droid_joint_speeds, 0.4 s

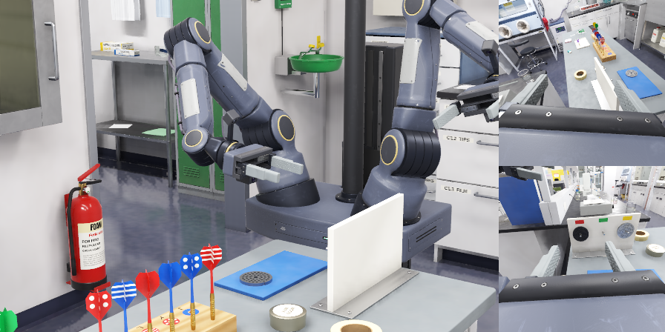R joints -2 38 16 108 78 52 41, 430 105 175, 0 99 -12, 100 1 1, 75. L joints 57 -25 -13 119 68 69 53, 312 431 304, 96 -12 -26, -20 -94 -29, 110. Torso joints 458. Camera 1754 1013 587, -77 -58 -24, -60 80 -2

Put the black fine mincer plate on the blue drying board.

[-0.23, 0.66, 0.20, -0.27, 0.46, -0.24, -0.54, 0.32, 0.00, 0.00, 0.00, 0.00, 0.00, 0.00, 0.00, 0.00, 0.000]
